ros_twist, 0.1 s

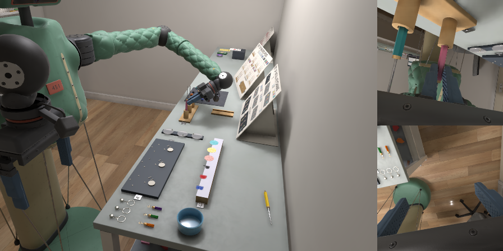R 508 -539 1191, 0 0 -100, 0 -100 0, 110. L 570 383 962, -76 -42 -50, 48 -88 0, 10. Base. Camera 834 -859 1526, -18 86 -48, 97 23 4

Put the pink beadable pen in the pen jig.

right_twist: {linear: {x: 0.000, y: 0.000, z: 0.000}, angular: {x: 0.00, y: 0.00, z: 0.00}}
right_gripper: {position: 0.110}
left_twist: {linear: {x: 0.005, y: -0.008, z: -0.021}, angular: {x: 0.00, y: 0.00, z: 0.00}}
left_gripper: {position: 0.006}
cmd_vel: {linear: {x: 0.000, y: 0.000}, angular: {z: 0.00}}
